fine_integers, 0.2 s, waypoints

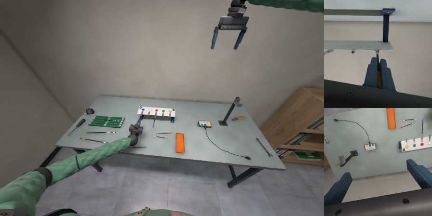R 800 -297 742, 0 0 -100, 0 100 0, 110. L 800 244 119, 100 -5 -9, 6 97 21, 5. Camera 147 3 881, 74 3 -67, 4 -100 0
79979,-29691,74153,-18,-31398,2,11000,79974,24381,11892,2172,16465,1299,538

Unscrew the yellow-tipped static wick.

79985,-29678,74160,-26,-31413,10,11000,79988,24294,11837,-1961,16520,-3069,13
